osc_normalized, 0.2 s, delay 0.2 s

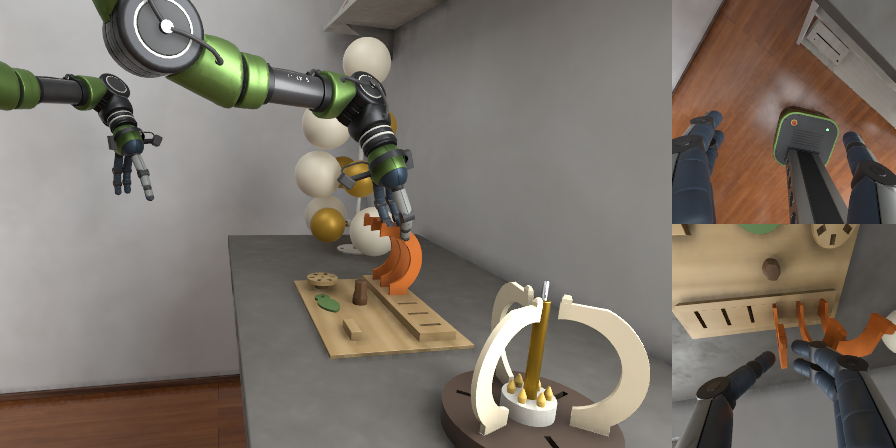R 629 -309 943, 35 -3 -93, 38 92 11, 18, tips 0 -18 146, 12 17 147, -12 17 147. L 346 282 945, 11 -1 -99, 14 -99 2, 126, tips 0 75 145, 12 -74 147, -12 -74 147. Camera 44 -842 1098, 62 76 -19, 78 -63 5

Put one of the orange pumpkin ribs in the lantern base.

[0.000, 0.000, 0.000, 0.000, 0.000, 0.000, 0.80, 0.000, 0.032, 0.000, 0.000, -0.020, 0.001, 0.000, -0.023, 0.000, 0.000, 0.000, 0.000, 0.000, 0.000, 0.000, -1.00, 0.000, 0.000, 0.000, 0.000, 0.000, 0.000, 0.000, 0.000, 0.000]
